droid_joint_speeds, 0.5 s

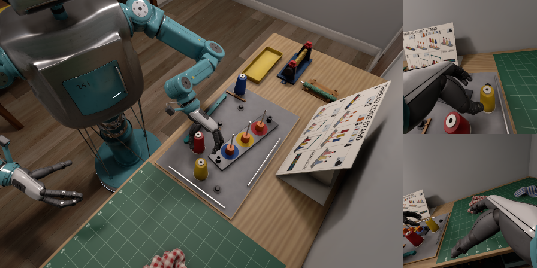R joints 5 64 2 132 75 -40 64, 448 -205 209, 10 86 -50, 99 -12 0, 96, tips 15 -12 123, 21 106 124, 4 106 125. L joints 58 42 -54 121 23 -92 109, 552 182 143, 34 -37 -87, -74 -67 0, 61, tips 15 -9 124, 21 -85 125, 4 -85 125. Torso joints 285. Base. Camera 878 -73 860, -44 33 -84, 59 81 1

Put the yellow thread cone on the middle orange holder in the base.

[0.00, 0.00, 0.00, 0.00, 0.00, 0.00, 0.00, 0.00, 0.000, 0.000, 0.000, 0.000, 0.000, 0.000, 0.000, 0.000, 0.000, -0.08, -0.22, -0.12, -0.32, -0.23, 0.19, 0.01, 0.44, 0.000, -0.012, 0.000, 0.000, 0.006, 0.000, 0.002, 0.001, 0.000, 0.000, 0.000, 0.000, 0.000]
